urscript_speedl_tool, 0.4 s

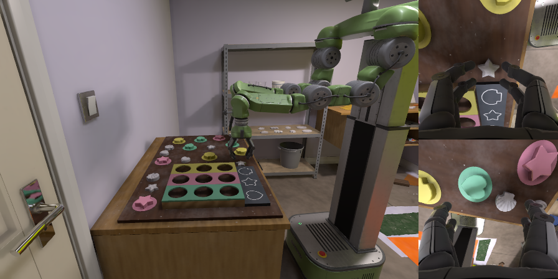R 159 375 1217, 0 100 0, -26 0 96, 126, tips 18 -74 147, 18 74 147, -18 74 147, -18 -74 147. L 137 397 914, 0 100 0, 100 0 -6, 46, tips 18 31 147, 18 -31 147, -18 -31 147, -18 31 147. Base. Camera 456, -1 33 95, 100 3 0

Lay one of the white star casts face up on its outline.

speedl(in_tool([0.000, 0.000, 0.000, 0.00, 0.00, 0.00]), a=5) # right
rq_move(0) # right
set_thumb([0.000, 0.000, 0.000]) # right
set_index([0.000, 0.000, 0.000]) # right
set_middle([0.000, 0.000, 0.000]) # right
set_ring([0.000, 0.000, 0.000]) # right
speedl(in_tool([-0.008, 0.002, 0.065, 0.00, 0.00, 0.00]), a=5) # left
rq_move(162) # left
set_thumb([0.000, 0.000, 0.000]) # left
set_index([0.000, 0.000, 0.000]) # left
set_middle([0.000, 0.000, 0.000]) # left
set_ring([0.000, 0.000, 0.000]) # left
set_base([0.000, 0.000, 0.000])
